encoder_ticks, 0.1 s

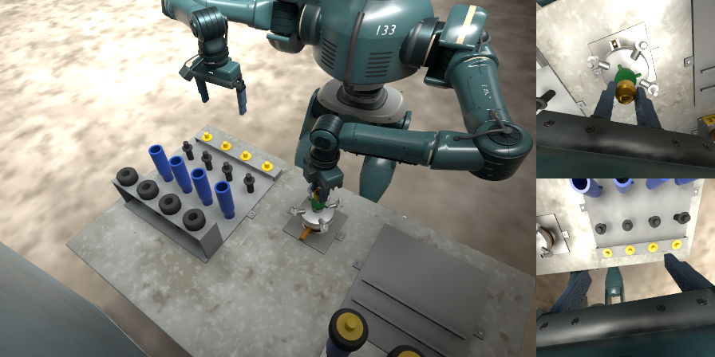R joints 111 70 -94 128 -74 99 -121, 337 -272 1027, -1 -1 -100, 0 -100 1, 110. L joints 86 23 -97 108 -97 83 47, 389 37 875, 1 0 -100, 62 78 1, 29. Torso joints 366. Base. Camera 868 186 1537, -54 -34 -77, -48 88 -5
3316,2842,981,3499,1206,3173,668,110,3029,2310,949,3275,950,2997,2583,29,366,0,0,2048

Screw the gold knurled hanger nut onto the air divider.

3316,2842,981,3499,1206,3173,668,110,3023,2311,944,3272,943,2992,2580,26,366,0,0,2048
